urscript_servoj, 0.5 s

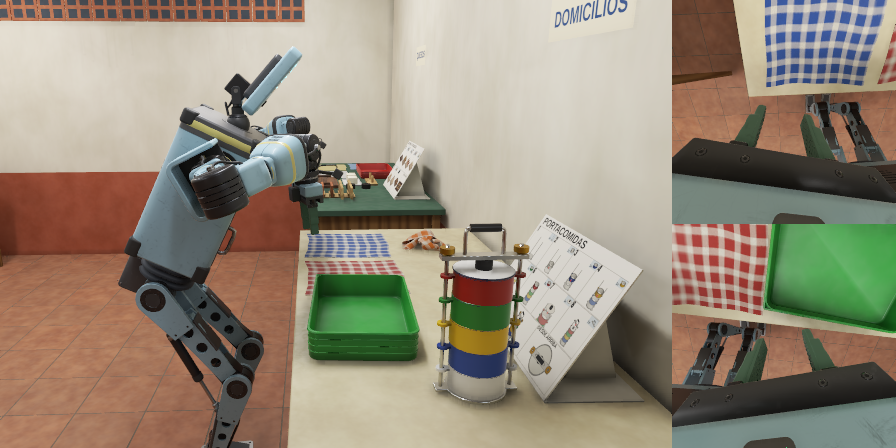R joints 143 84 -97 142 104 -96 42, 316 -330 221, 8 2 -100, 29 -96 0, 50. L joints 124 84 -77 141 103 -98 40, 321 337 224, 9 -3 -100, -30 -95 0, 50. Torso joints 410. Base. Camera 260 -1676 580, 9 96 -25, 100 -9 0
servoj([2.4914, 1.4694, -1.6905, 2.4823, 1.8136, -1.6781, 0.7292]) # right
rq_move(139) # right
servoj([2.1602, 1.4747, -1.3392, 2.4613, 1.8012, -1.7175, 0.6992]) # left
rq_move(140) # left
set_torso([0.410])
set_base([0.000, 0.000, 0.0000])

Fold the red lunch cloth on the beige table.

servoj([2.4917, 1.4713, -1.6902, 2.4829, 1.8137, -1.6783, 0.7281]) # right
servoj([2.1609, 1.4742, -1.3387, 2.4625, 1.8018, -1.7180, 0.7009]) # left
set_base([-0.005, 0.036, 0.0011])
